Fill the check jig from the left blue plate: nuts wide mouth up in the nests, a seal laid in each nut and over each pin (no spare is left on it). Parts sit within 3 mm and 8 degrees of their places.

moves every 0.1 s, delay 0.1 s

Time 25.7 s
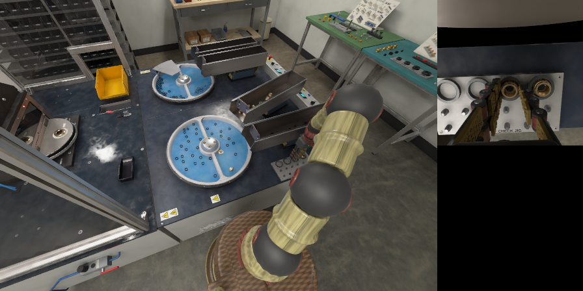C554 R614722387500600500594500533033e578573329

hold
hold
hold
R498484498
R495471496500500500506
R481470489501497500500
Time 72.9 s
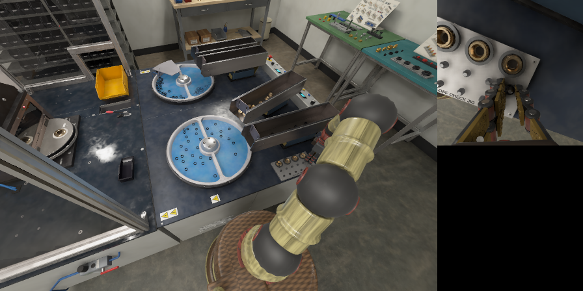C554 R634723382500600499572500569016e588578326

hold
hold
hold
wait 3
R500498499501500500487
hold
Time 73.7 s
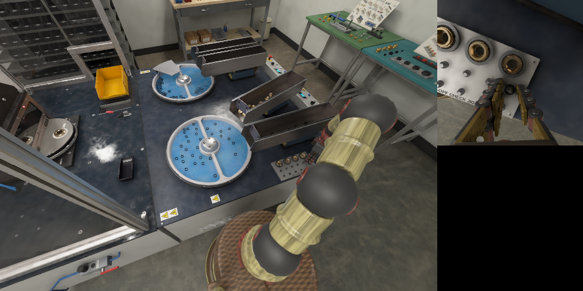C554 R634723383500600500572500569022e588578326

hold
hold
hold
hold
hold
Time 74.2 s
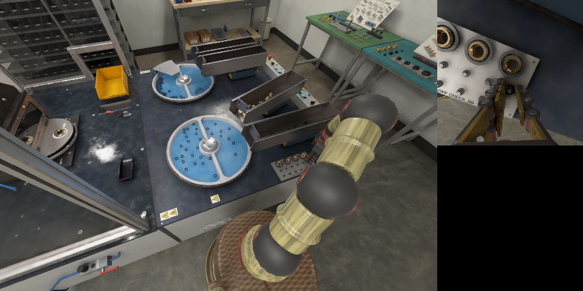C554 R634723383500600500572500569017e588578326

hold
hold
hold
R499498499500500500510
R499498499500500500506
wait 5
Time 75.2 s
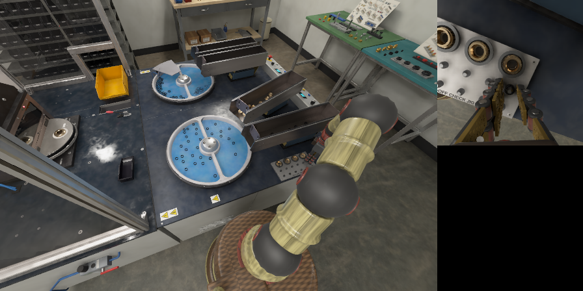C554 R634723383500600500572500569023e588578326

hold
hold
R499499498
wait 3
R500498499
R500497499
hold
hold
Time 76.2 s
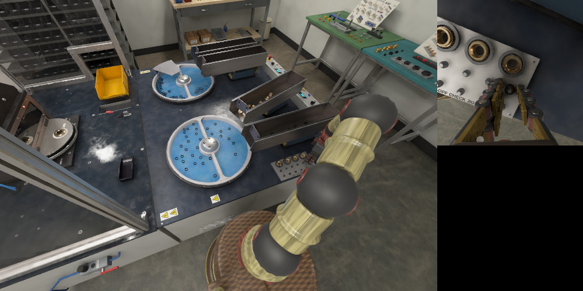C554 R634723382500600500572500569023e588578326

hold
R499499499
hold
hold
hold
R499498499500500500487
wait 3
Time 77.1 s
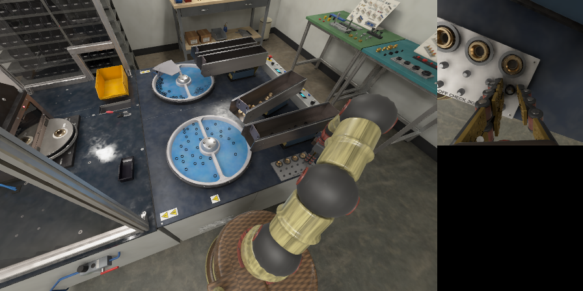C554 R634723383500600500572500569022e588578326

hold
hold
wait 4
R500498498500500500510
R500498498500500500506
hold
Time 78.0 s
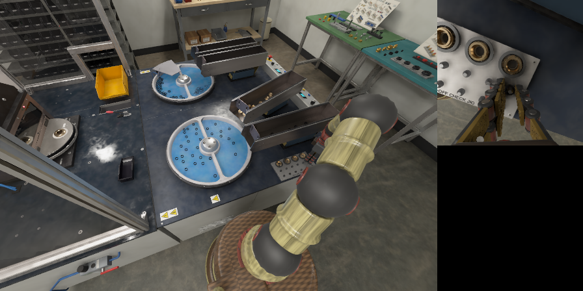C554 R634723382500600500572500569017e588578326

hold
hold
hold
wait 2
R499498499500500500487
hold
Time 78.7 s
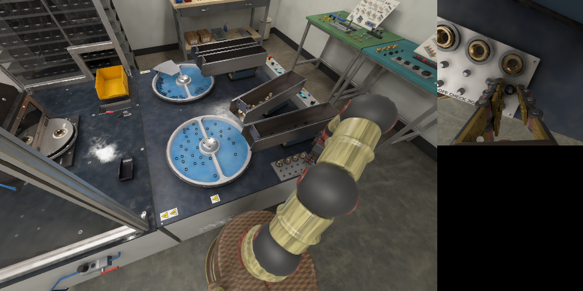C554 R634723382500600500572500569023e588578326

hold
hold
hold
hold
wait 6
R499488499
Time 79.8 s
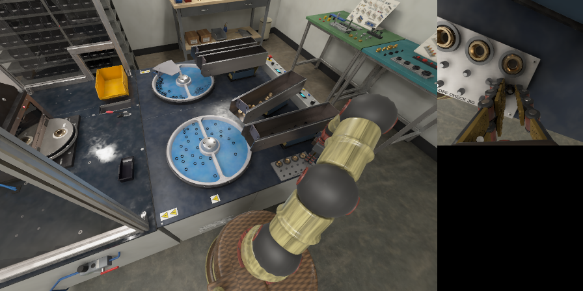C554 R634723382500600500572501569017e588578326

R496479502
R488482514
R481493523
R485501521
R492504512
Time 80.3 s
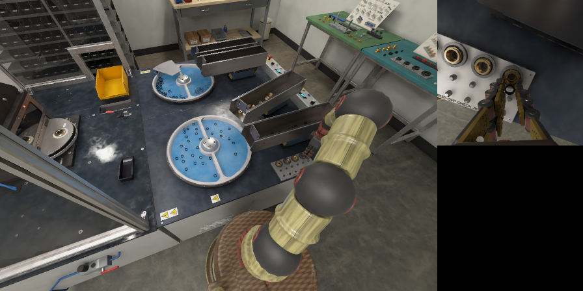C554 R628718390500600499572501569017e585575328

R497502502
R499499498
hold
hold
hold
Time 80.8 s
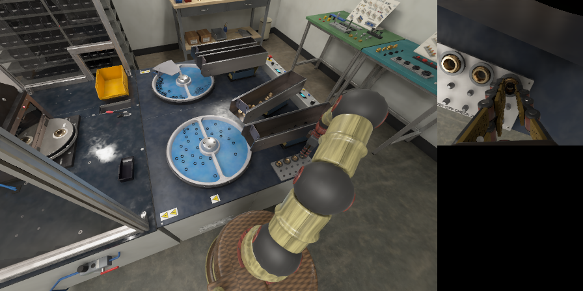C554 R627719391499600500572501569017e584577329

R499499500
hold
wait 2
R500499499
R500500499
R500500499500502499500
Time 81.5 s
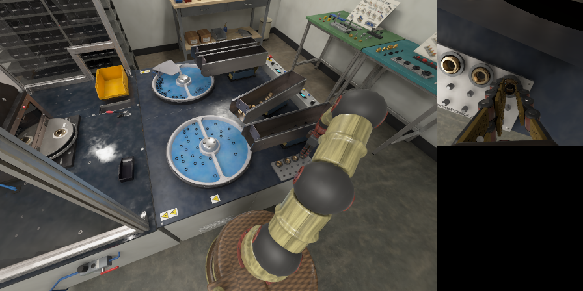C554 R627719392500600500572501569017e584577329

R499499499500504499500
R499499499500506500500
R500499499501507500500
R500499499501508500500
R500500499500508500500
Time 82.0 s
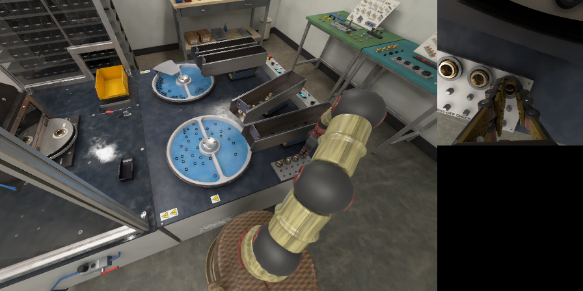C554 R627720392500600500578500563017e584577329

R500500499500507500500
R500500499500506500500
R500499499500504500500
hold
R500498499
